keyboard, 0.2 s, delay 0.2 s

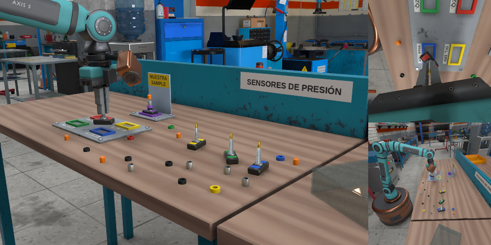R -229 221 1023, 0 100 0, 52 0 85, 7. Camera 296, -1 25 97, 100 2 0

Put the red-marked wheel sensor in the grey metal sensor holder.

> a10 r1 w34 e8 x7
